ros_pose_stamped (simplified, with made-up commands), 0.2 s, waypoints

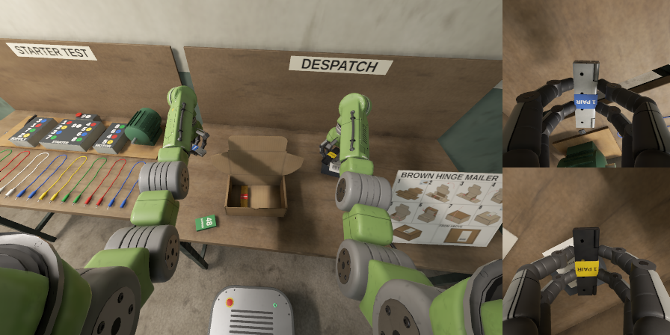R 660 -316 942, 5 -5 -100, 68 73 0, 25, tips 18 -20 146, 18 22 146, -18 21 146, -18 -20 146. L 672 277 944, 4 6 -100, -87 50 0, 25, tips 18 20 146, 18 -21 146, -18 -21 146, -18 20 146. Base. Camera 110 3 1560, 60 3 -80, 5 -100 0
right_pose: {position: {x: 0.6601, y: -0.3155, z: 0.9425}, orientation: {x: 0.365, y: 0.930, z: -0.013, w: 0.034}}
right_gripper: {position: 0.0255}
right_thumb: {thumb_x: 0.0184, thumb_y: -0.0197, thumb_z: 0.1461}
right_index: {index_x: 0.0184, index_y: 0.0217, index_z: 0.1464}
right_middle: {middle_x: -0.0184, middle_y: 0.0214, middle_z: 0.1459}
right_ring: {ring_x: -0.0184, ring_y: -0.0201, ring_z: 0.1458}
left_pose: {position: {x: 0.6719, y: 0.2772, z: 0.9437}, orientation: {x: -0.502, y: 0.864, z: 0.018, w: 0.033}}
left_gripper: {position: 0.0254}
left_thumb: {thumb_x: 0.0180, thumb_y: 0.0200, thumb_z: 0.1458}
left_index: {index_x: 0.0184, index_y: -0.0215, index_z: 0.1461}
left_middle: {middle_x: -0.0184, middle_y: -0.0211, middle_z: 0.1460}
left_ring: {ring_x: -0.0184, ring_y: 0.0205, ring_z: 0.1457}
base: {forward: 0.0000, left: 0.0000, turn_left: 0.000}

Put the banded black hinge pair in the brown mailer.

right_pose: {position: {x: 0.6599, y: -0.3152, z: 0.9432}, orientation: {x: 0.365, y: 0.930, z: -0.013, w: 0.034}}
right_gripper: {position: 0.0110}
right_thumb: {thumb_x: 0.0184, thumb_y: 0.0041, thumb_z: 0.1349}
right_index: {index_x: 0.0184, index_y: -0.0124, index_z: 0.1293}
right_middle: {middle_x: -0.0184, middle_y: -0.0108, middle_z: 0.1296}
right_ring: {ring_x: -0.0184, ring_y: 0.0119, ring_z: 0.1299}
left_pose: {position: {x: 0.6717, y: 0.2775, z: 0.9443}, orientation: {x: -0.502, y: 0.864, z: 0.018, w: 0.033}}
left_gripper: {position: 0.0109}
left_thumb: {thumb_x: 0.0180, thumb_y: -0.0030, thumb_z: 0.1358}
left_index: {index_x: 0.0184, index_y: 0.0116, index_z: 0.1301}
left_middle: {middle_x: -0.0184, middle_y: 0.0108, middle_z: 0.1296}
left_ring: {ring_x: -0.0184, ring_y: -0.0100, ring_z: 0.1304}
base: {forward: -0.0506, left: -0.0091, turn_left: 0.011}
